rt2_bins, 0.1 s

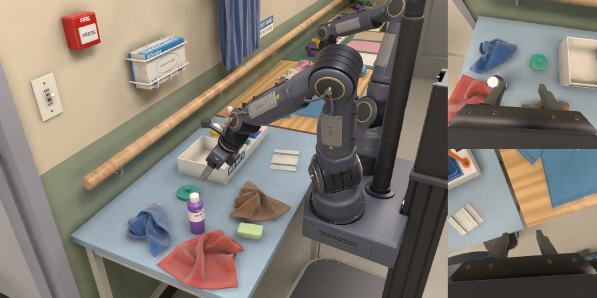R 314 -409 223, 0 0 -100, -17 -99 0, 58. L 414 291 180, 54 6 -84, 12 -99 1, 69. Base. Camera -179 1089 830, 48 -72 -50, -84 -54 -4

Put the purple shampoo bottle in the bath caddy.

0 128 128 128 128 128 128 121 124 139 124 128 129 134 94 128 128 128
